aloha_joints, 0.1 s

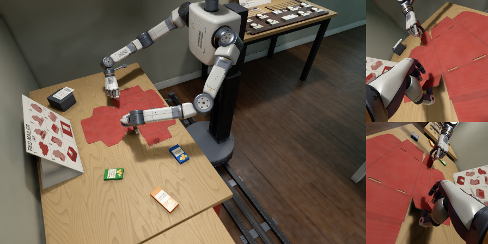R joints 50 30 -53 62 94 -65 -69, 619 -152 50, 2 11 -99, 18 98 12, 27, tips 16 17 106, 16 76 107, 6 44 75, -10 40 66, -22 39 60. L joints 50 29 -52 61 93 -66 -69, 622 145 49, 2 -11 -99, -17 98 -12, 27, tips 17 -18 106, 16 -76 107, 6 -44 74, -10 -40 66, -22 -39 60. Torso joints 751. Base. Camera 803 1122 1041, -32 -63 -71, -88 47 -1
[0.875, 0.498, -0.903, 1.058, 1.618, -1.143, -1.203, 0.29, 0.017, -0.018, 0.106, 0.016, -0.076, 0.107, 0.006, -0.044, 0.074, -0.010, -0.040, 0.066, -0.022, -0.039, 0.060, 0.877, 0.526, -0.924, 1.079, 1.643, -1.131, -1.197, 0.29, 0.016, 0.017, 0.106, 0.016, 0.076, 0.107, 0.006, 0.044, 0.075, -0.010, 0.040, 0.066, -0.022, 0.039, 0.060, 0.751, 0.000, 0.000, 0.000]

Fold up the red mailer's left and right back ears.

[0.889, 0.480, -0.912, 1.087, 1.598, -1.140, -1.146, 0.27, 0.016, -0.019, 0.106, 0.016, -0.076, 0.107, 0.006, -0.044, 0.074, -0.010, -0.040, 0.066, -0.021, -0.039, 0.060, 0.891, 0.509, -0.933, 1.108, 1.624, -1.128, -1.142, 0.27, 0.017, 0.018, 0.106, 0.016, 0.076, 0.107, 0.006, 0.044, 0.075, -0.010, 0.040, 0.066, -0.021, 0.039, 0.060, 0.751, 0.000, 0.000, 0.000]
